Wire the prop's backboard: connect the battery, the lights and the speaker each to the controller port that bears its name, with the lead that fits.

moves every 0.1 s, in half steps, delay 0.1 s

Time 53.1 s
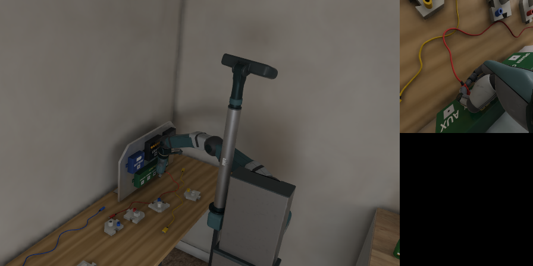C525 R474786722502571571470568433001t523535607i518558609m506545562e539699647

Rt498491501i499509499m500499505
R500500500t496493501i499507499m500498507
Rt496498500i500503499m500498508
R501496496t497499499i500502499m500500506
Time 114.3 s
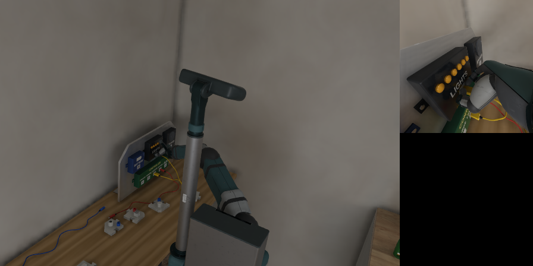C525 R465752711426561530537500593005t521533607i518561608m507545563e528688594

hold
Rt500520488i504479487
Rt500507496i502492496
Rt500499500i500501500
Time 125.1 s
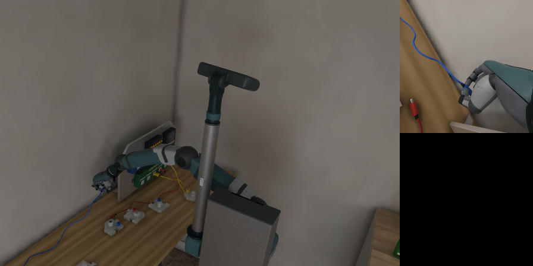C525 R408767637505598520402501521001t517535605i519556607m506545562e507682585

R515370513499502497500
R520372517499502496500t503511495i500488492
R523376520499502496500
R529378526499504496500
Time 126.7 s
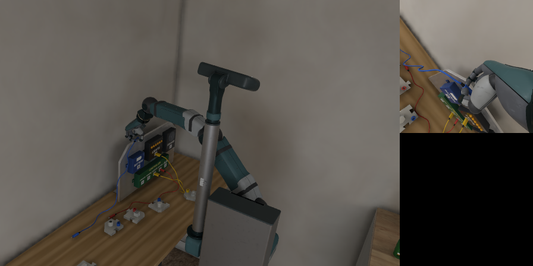C525 R443710661522597514408516536000t518535605i521556608m506545562e527660589

R502500501
hold
Rt504510495i496489492m500500501
hold
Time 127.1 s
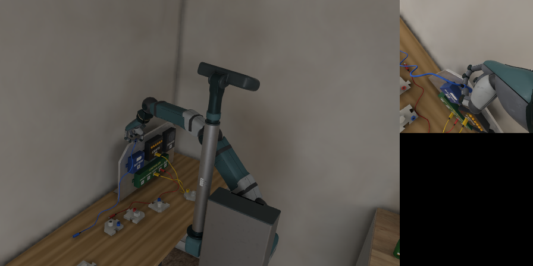C525 R443711661522597514408516536000t517536606i526554607m506545562e527660589

hold
Ri501489493
hold
hold
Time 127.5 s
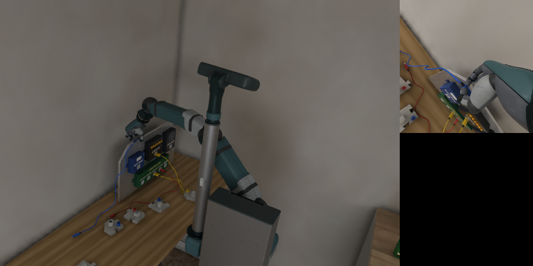C525 R443711661522597514408516536001t520535606i519556607m506545562e527660589

hold
hold
hold
hold
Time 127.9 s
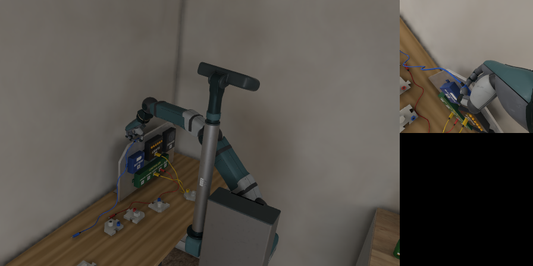C525 R443711661522597514408516535001t520535606i519556607m506545562e527660589

hold
hold
hold
hold
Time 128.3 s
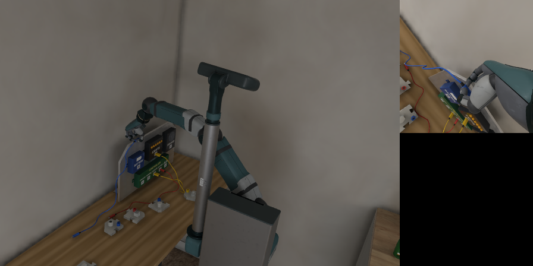C525 R443711661522597514408516535001t520535606i519556607m506545562e527660589

hold
hold
hold
R518504516501500498500t500511495i502490493
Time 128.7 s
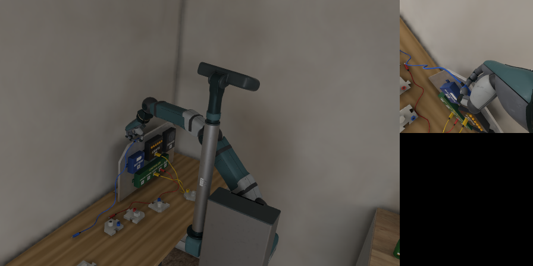C525 R443711661522597514408516535001t520535606i519556607m506545562e527660589

R540510534502498494500
R558520548503494490500
R569534552505488485500
R568560543506476481500
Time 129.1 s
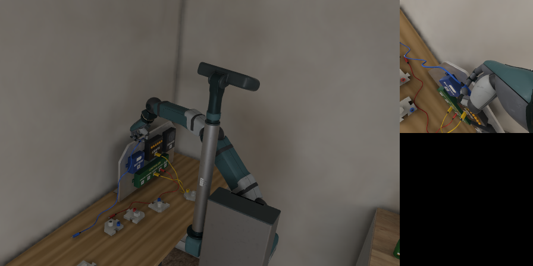C525 R451713667525595516408519534001t520535606i519556607m506545562e530659592

R562582530507464477500
R552598515506456475500
R543604503504452474500
R536604499504450474500
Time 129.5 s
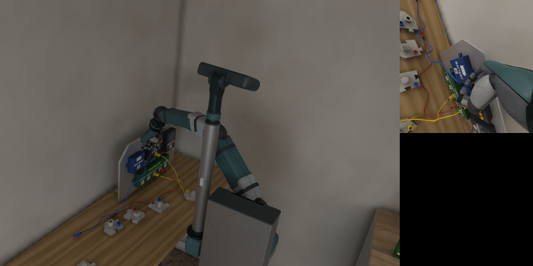C525 R464729674535589528407533513001t520535606i519556607m506545562e532660595

R532602498504448476500
R524600497503448478500
R517594499501446477500
R510592501500446479500
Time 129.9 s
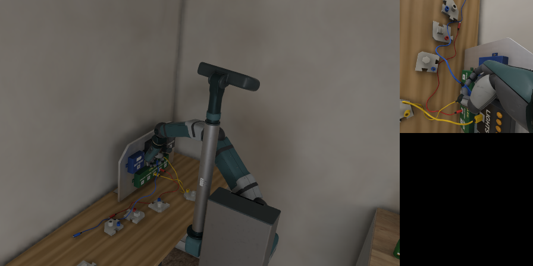C525 R471751675537582544415549480001t520535606i519556607m506545562e531664598

R506590502500446481500
R504586501498446480500
R501584503497446482500t500512494i502488492
R491580508497452484500t500515492i503486490
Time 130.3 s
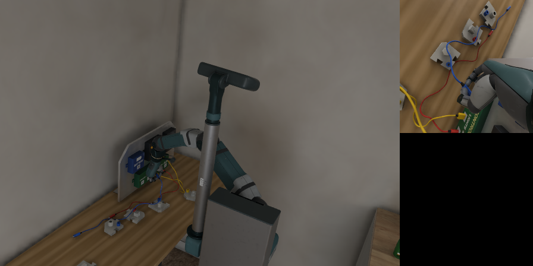C525 R472770675529577557438561450001t520535606i519556607m506545562e526674603

R477572514497460489500t500517491i503484489
R467548519498474493500t501519489i504482487
R462524519t502522487i505480485
R467508517t502524484i506479482
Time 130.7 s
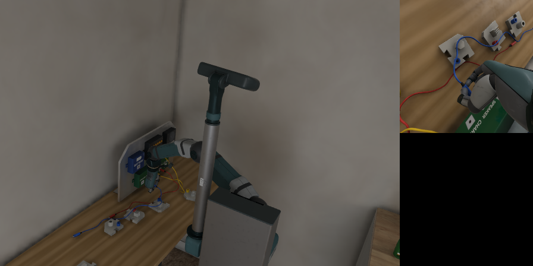C525 R467785678518576562461564433001t519535606i519556607m506545562e521690607

R475506513t501522486i505480484
Rt501520488i505481486
Rt500516491i504484489m500500499
R500498500t500512494i503488492m500501498
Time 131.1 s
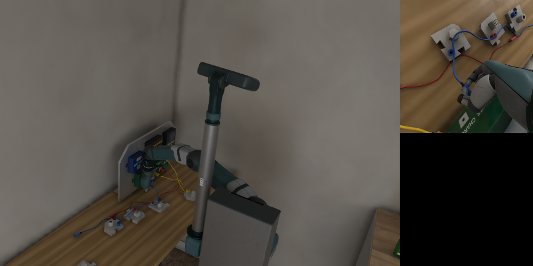C525 R462787681518576562462564433000t520535606i519556607m506545562e518700608

Rt499510495i502489493m500500499
hold
hold
hold
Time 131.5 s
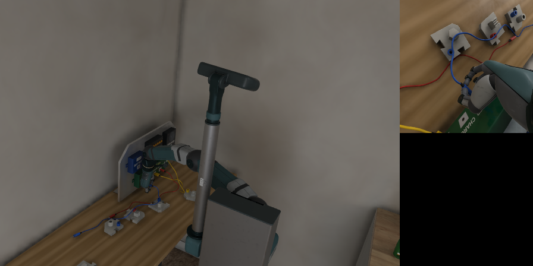C525 R462787681517576562462564433000t518535606i524555608m506545561e518700608

hold
hold
Rt504509495i496490492m500500501
hold
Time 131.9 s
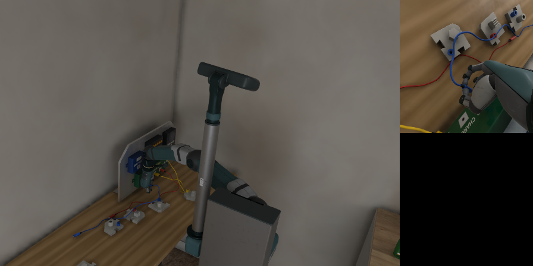C525 R462786681517576563461564433000t516536606i525555607m506545561e518699608

hold
hold
hold
hold
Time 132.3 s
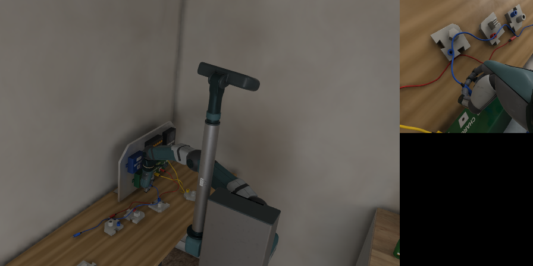C525 R462786681517576563461564433001t518535606i520556607m506545562e519699608

hold
hold
hold
hold
hold
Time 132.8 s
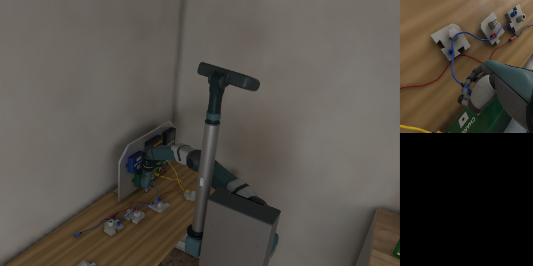C525 R462786681517576563461564433001t519535606i520556607m506545562e519699608

hold
hold
R493502502500490500500
R486504504503484499500
R486504506503488499500
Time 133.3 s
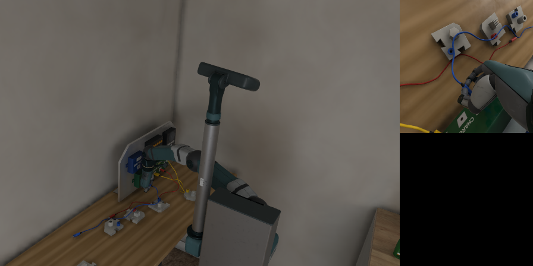C525 R461787682515576564465564432001t519535606i520556607m506545562e518700608

R487500506500494500500
R492500504500498500500
R494500504
R497498503
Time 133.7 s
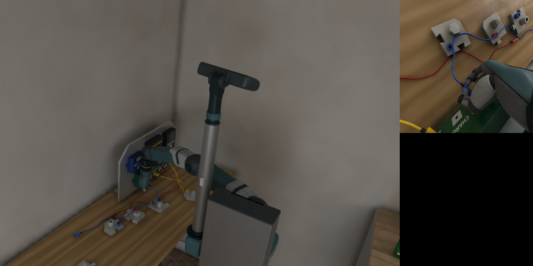C525 R458787683513575564468564431001t519535606i520556607m506545562e517705608

R497496501
hold
R500502500
R500504500
